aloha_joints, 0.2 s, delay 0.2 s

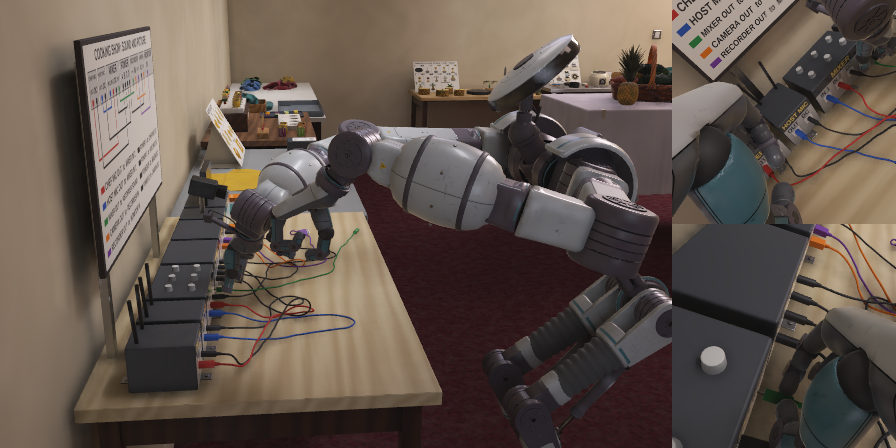R joints 131 -2 -107 57 -101 96 -22, 917 100 31, 28 16 -95, -6 -98 -18, 0, tips 24 46 133, 29 71 135, 9 56 79. L joints 142 74 -90 101 93 -67 6, 750 431 231, 0 0 -100, -93 37 0, 7, tips 24 -38 133, 26 -78 136, 8 -54 93. Torso joints 291. Base. Camera 793 1691 702, -8 -95 -30, -100 9 0
[2.470, 1.293, -1.576, 1.763, 1.630, -1.170, 0.113, 0.06, 0.024, -0.038, 0.133, 0.026, -0.078, 0.136, 0.008, -0.054, 0.093, 2.288, -0.029, -1.863, 0.998, -1.756, 1.682, -0.385, 0.00, 0.024, 0.046, 0.133, 0.029, 0.071, 0.135, 0.009, 0.056, 0.079, 0.291, 0.000, 0.000, 0.000]

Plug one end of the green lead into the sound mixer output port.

[2.469, 1.290, -1.578, 1.760, 1.630, -1.169, 0.112, 0.06, 0.024, -0.038, 0.133, 0.027, -0.078, 0.135, 0.008, -0.054, 0.093, 2.245, -0.048, -1.796, 0.933, -1.816, 1.728, -0.390, 0.00, 0.027, 0.063, 0.124, 0.032, 0.052, 0.121, 0.009, 0.056, 0.079, 0.291, 0.000, 0.000, 0.000]
